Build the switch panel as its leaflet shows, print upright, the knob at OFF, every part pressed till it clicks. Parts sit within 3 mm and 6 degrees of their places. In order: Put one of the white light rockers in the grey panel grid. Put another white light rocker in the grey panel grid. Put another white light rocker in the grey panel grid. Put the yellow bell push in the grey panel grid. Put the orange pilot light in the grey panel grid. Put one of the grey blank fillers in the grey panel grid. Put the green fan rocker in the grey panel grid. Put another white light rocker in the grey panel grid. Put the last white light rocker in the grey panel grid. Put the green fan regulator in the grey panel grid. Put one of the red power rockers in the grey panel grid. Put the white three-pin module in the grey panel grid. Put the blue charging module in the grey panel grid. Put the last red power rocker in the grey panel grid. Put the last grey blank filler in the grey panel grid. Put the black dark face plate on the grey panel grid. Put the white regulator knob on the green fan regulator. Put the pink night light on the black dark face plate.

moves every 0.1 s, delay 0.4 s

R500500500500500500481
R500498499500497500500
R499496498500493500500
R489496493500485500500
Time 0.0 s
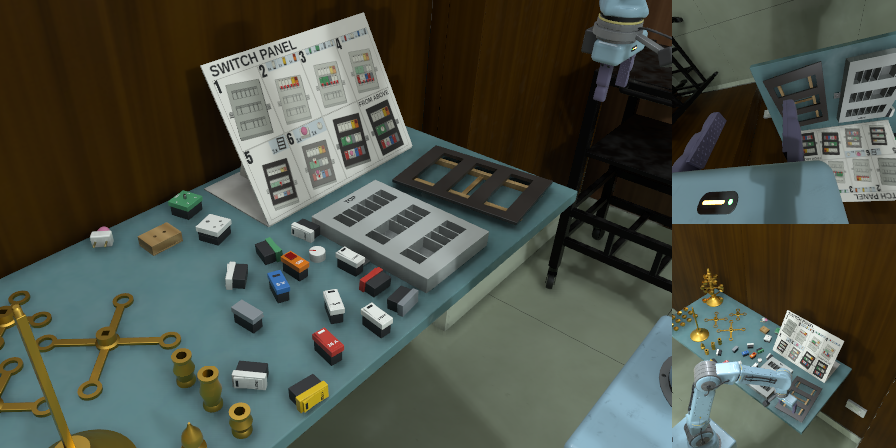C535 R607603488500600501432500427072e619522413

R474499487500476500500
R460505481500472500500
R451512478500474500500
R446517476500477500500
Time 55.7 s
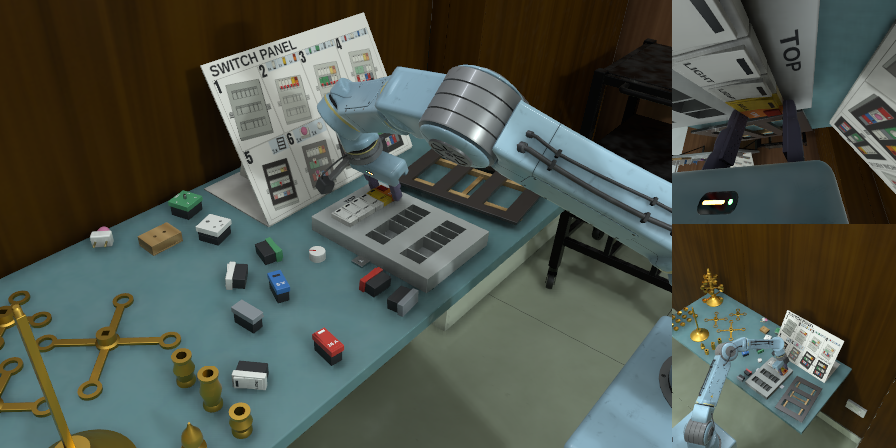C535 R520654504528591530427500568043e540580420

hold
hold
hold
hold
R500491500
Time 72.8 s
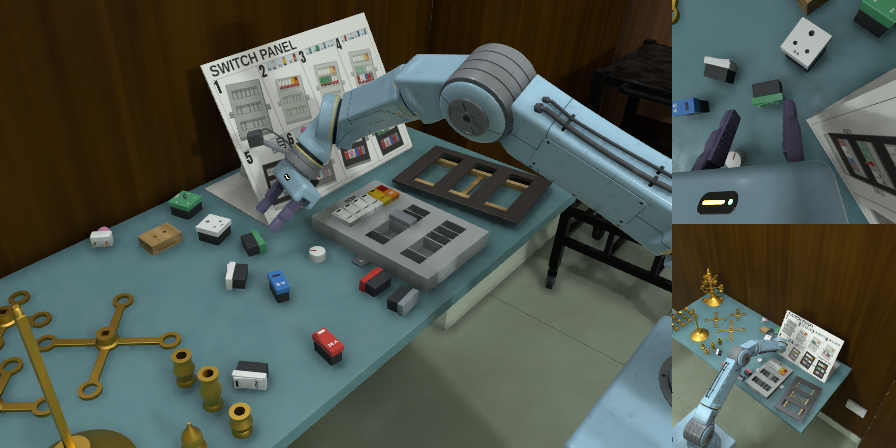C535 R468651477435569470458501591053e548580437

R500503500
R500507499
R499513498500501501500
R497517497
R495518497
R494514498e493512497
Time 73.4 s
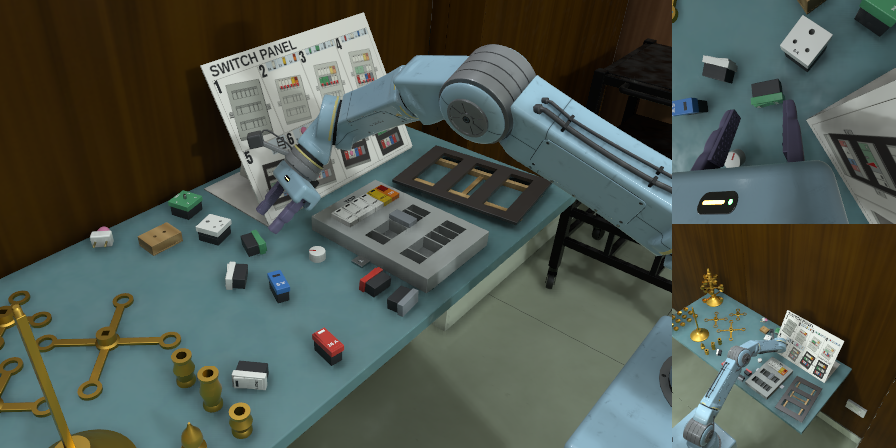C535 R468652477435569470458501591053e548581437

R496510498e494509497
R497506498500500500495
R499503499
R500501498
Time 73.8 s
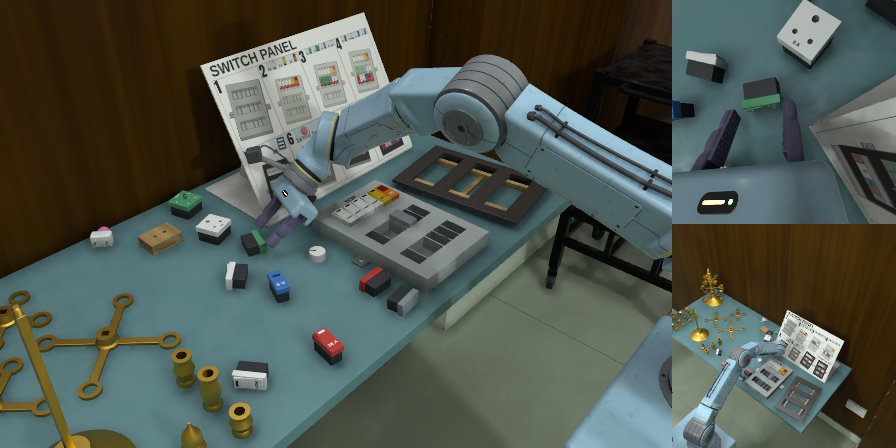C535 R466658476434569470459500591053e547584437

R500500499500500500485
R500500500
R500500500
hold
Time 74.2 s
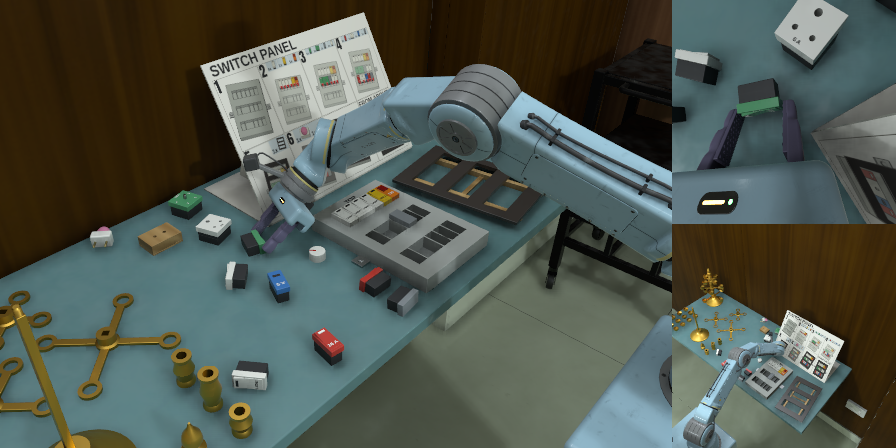C535 R465661476434569470459500591048e545587437

hold
hold
hold
hold
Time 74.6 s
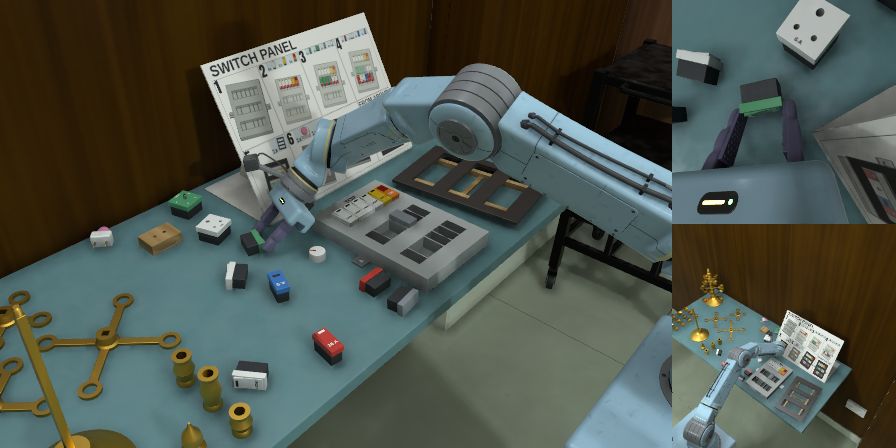C535 R465661476434569470459500591044e545587436

R500492500
R503483500
R515476498501495498500
R527475496503488495500
R528480495506477492500
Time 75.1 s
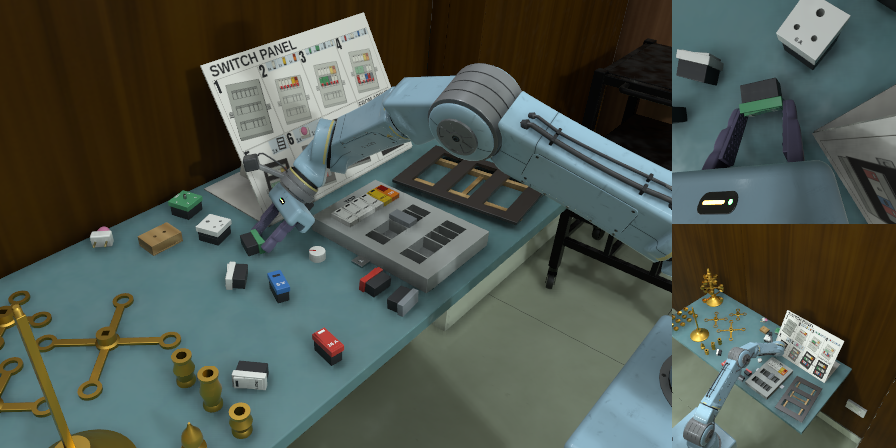C535 R465661475434569470459500591043e545587436

R523487494508468490500
R520493494510464489500
R519493494512464490500
R518494493514463491500
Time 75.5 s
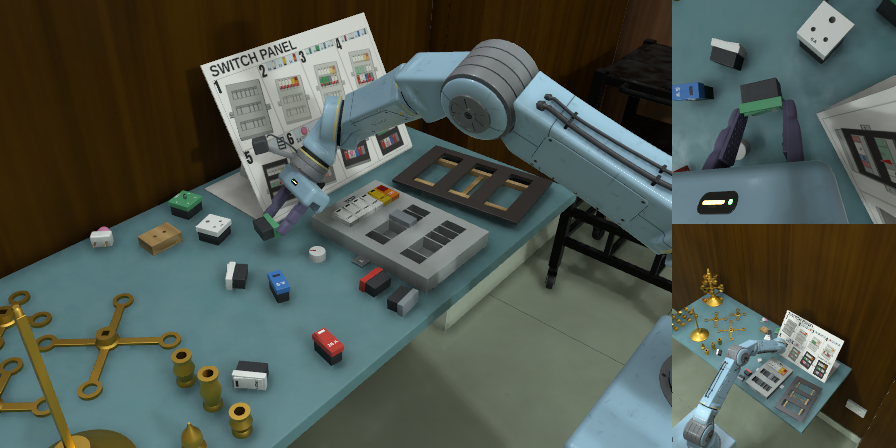C535 R473651474441573465448499585043e548579435

R517495492514463493500
R517496492515463496500
R518496493516463498500
R518496492516463500500
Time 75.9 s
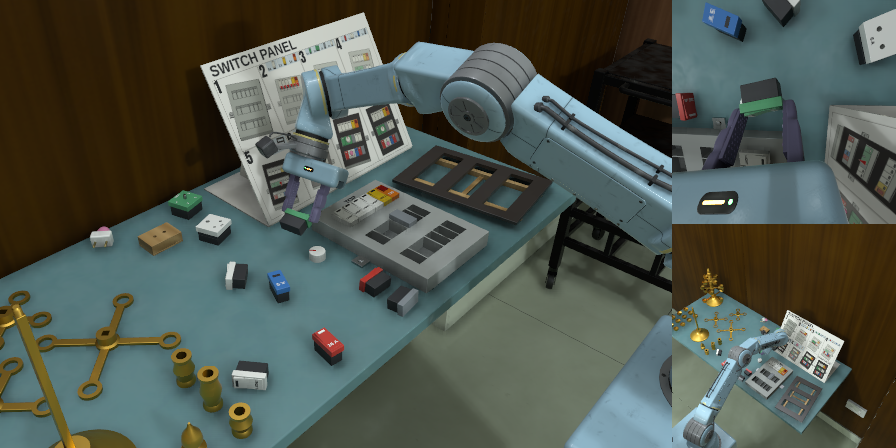C535 R481647472475586456412499548043e549580438

R518496492516463502500
R519496493516463504500
R519496492515463506500e513463473
R519497493513463508500
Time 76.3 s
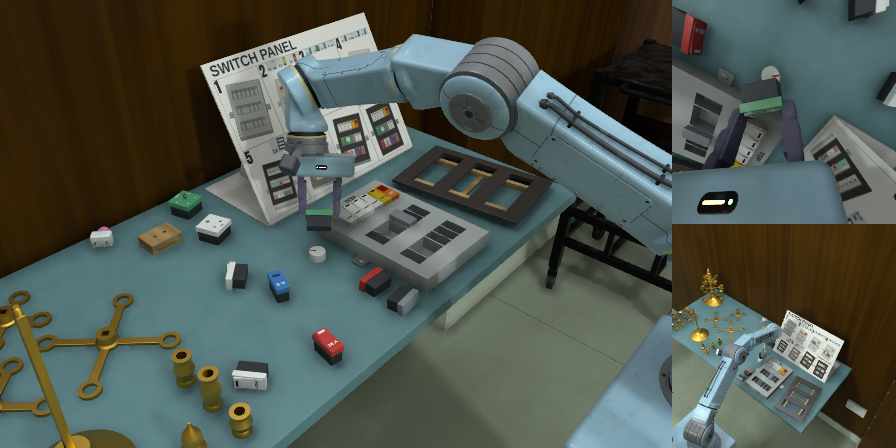C535 R489645469500596471400499495043e547577432

R519497494512464510500
R520497495511464512500
R520497495509465513500
R519498496507465514500
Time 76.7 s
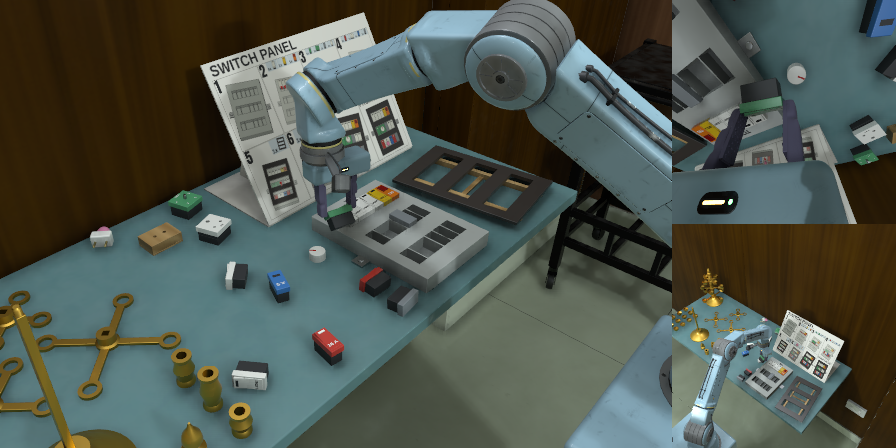C535 R497644465502600494418499443043e551562421

R518498497505465515500
R516499498503469514500
R515499499501472513500e536493530
R514499499500473512500e532498529
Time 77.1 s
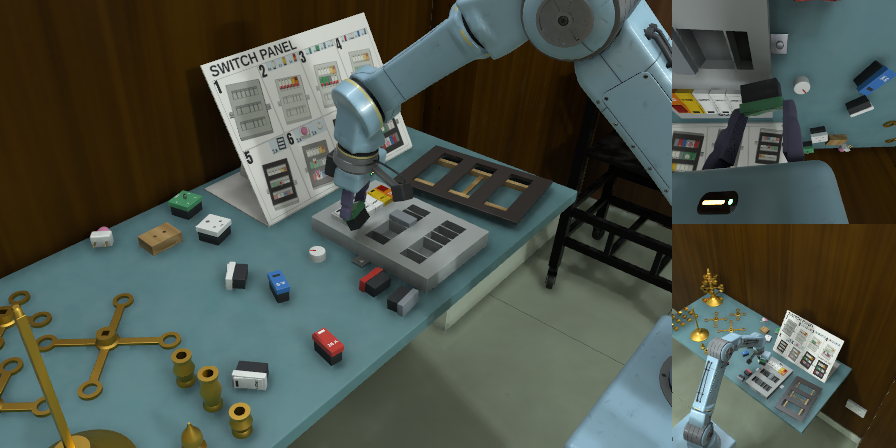C535 R506643463484599506460499408043e564547419

R513500500498474511500e531503533
R512500500497474511500
R512501501495472512500
R513501501494470513500
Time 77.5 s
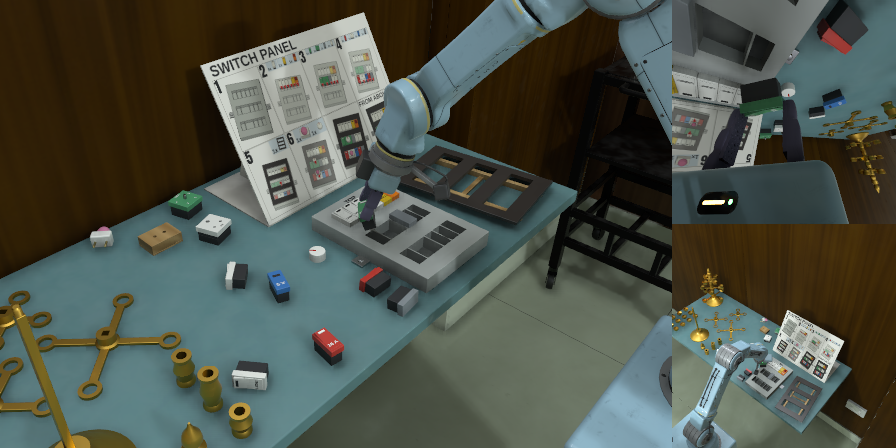C535 R513642462464593498505500400043e581541430

R512503503493470512500
R509505503492473510500
R506508502494481507500
R503511501497491503500
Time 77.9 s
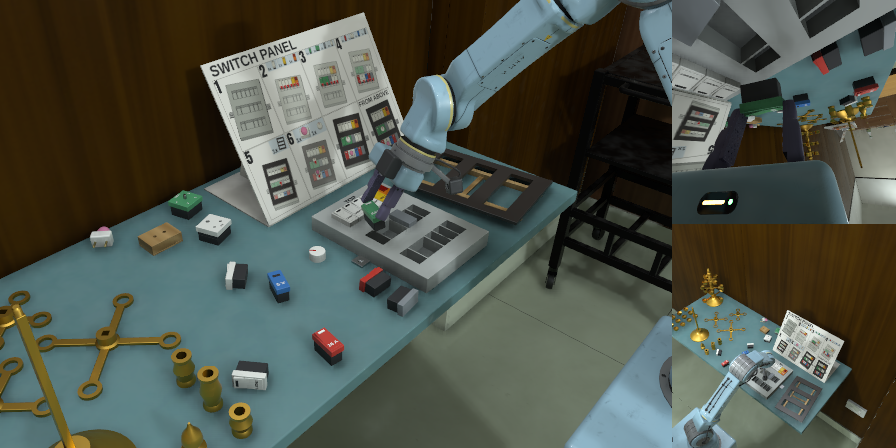C535 R518643462454586477545500411043e594544445

R500509499499497501500
R500505500
hold
hold
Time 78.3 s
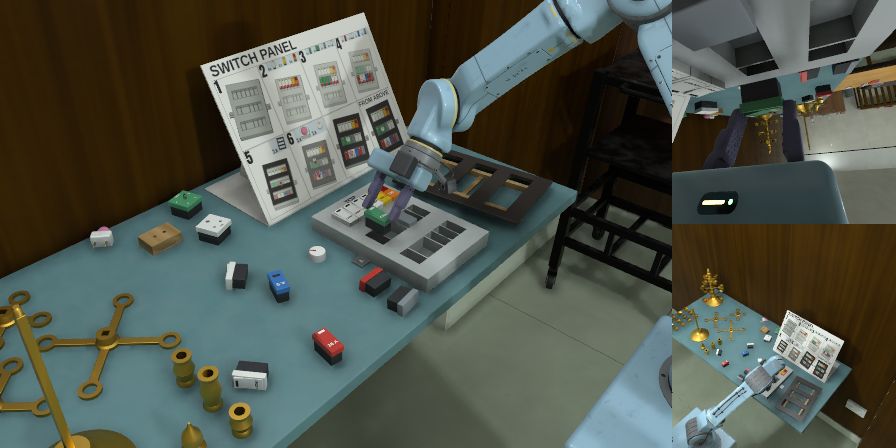C535 R522645463455577454572500431043e603555461

hold
hold
hold
hold
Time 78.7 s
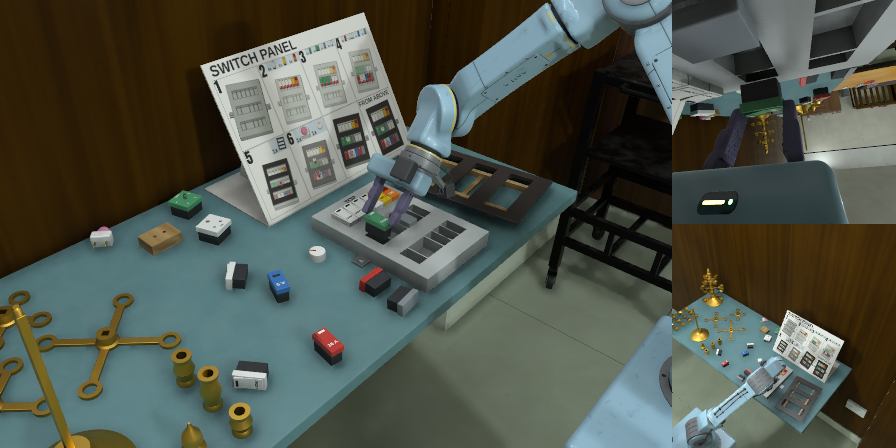C535 R522647463456576453573500432043e603557463

R500502501501500499500
R500504501
R500506500
R500508500
R500509500
R500508500
R500505500
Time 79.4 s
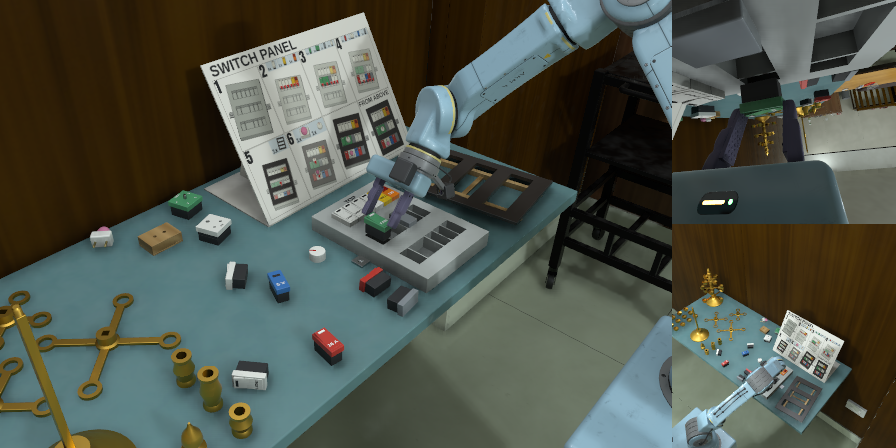C535 R522648463456577454573500432043e602557463

R500504500500500499500
hold
hold
R500508500
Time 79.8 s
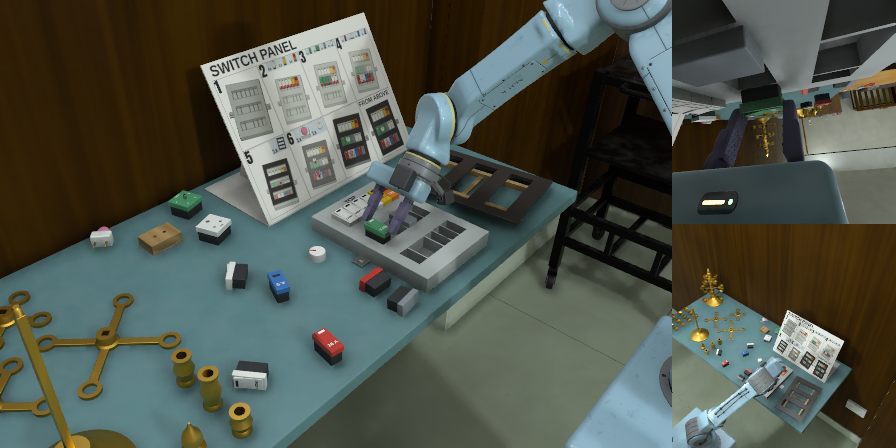C535 R522651463456577454573501432043e602559465

R500514500
R500518500
R500517500
R500517500
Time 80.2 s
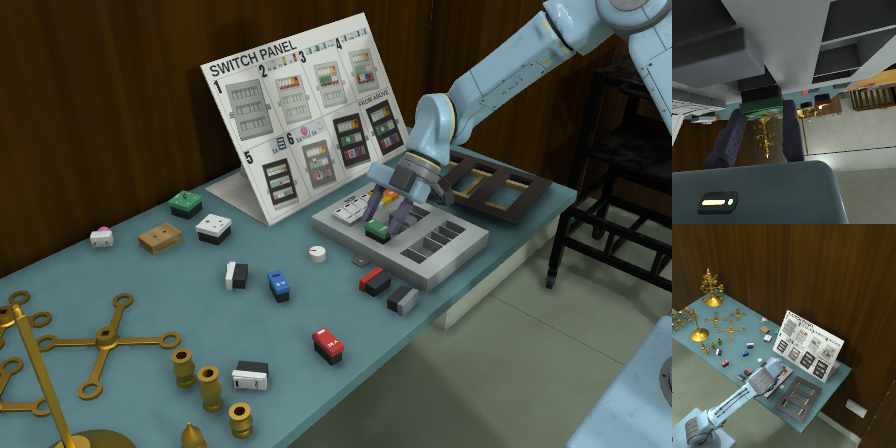C535 R522651463456577454573501432043e602559465

hold
hold
R500506500
R500501500
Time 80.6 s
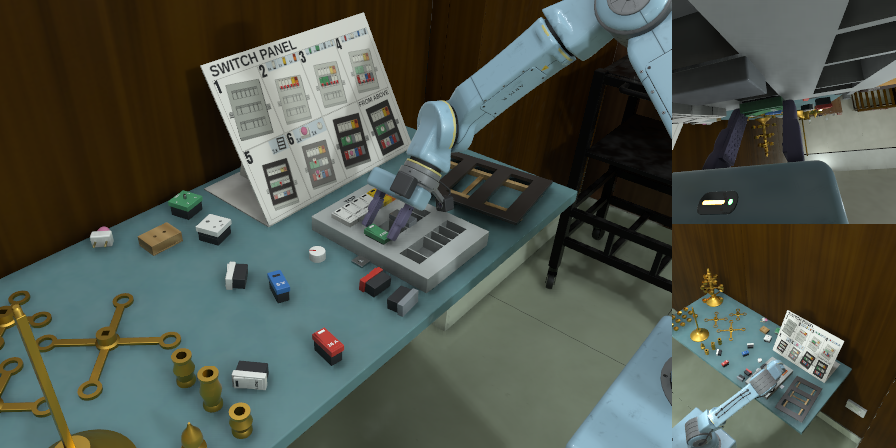C535 R522655463455576454573502432044e602562467

R500499500
R500499500499500498510
R500499500499499499509
hold
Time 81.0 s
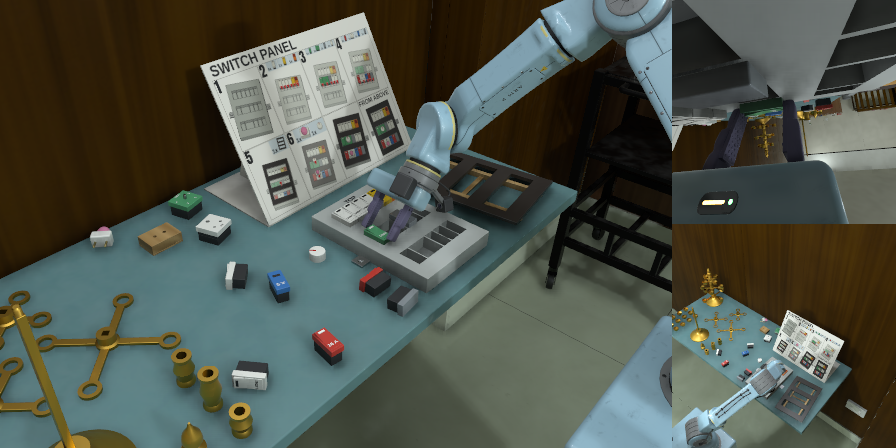C535 R522655463455577454573502432043e602562467

hold
hold
hold
R500491500
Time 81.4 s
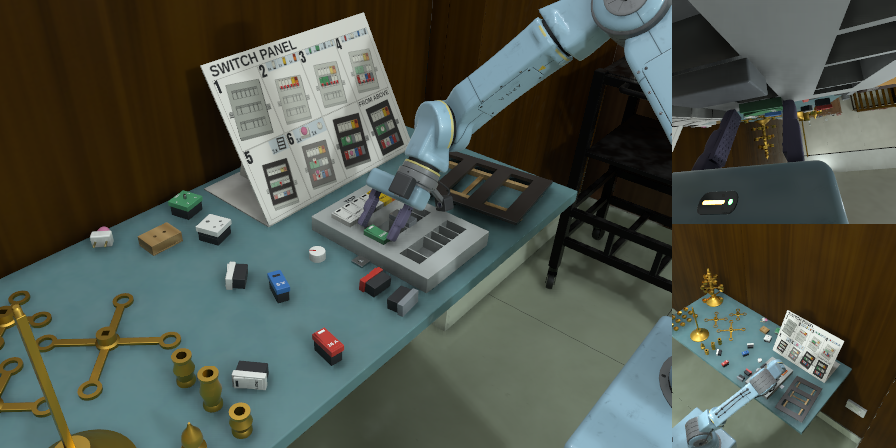C535 R522654463457577453573500432053e601561466

R499482497501500500500
R491477483504495497500
R481478467507489494500
R471484453509486493500e461479462
R467491447509486494500e456485461
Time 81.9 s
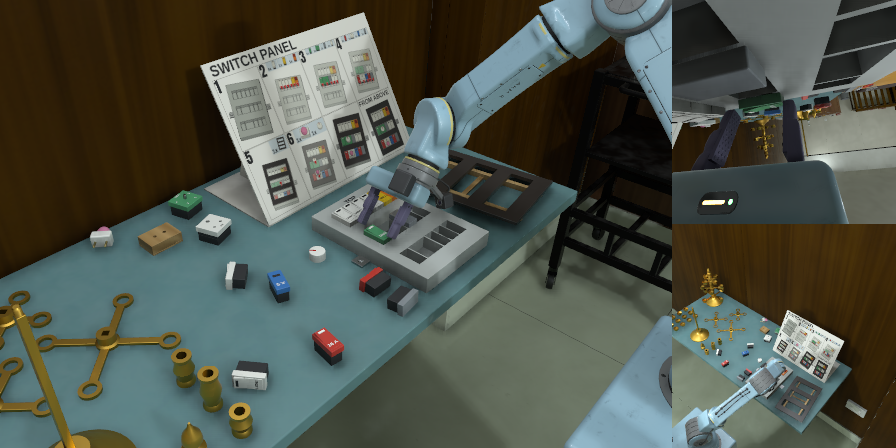C535 R522652463457577453573500432053e601561466

R465497444509487494500e456492462
R464500444510487494500
R463502444510486495500
R463503444510486496500
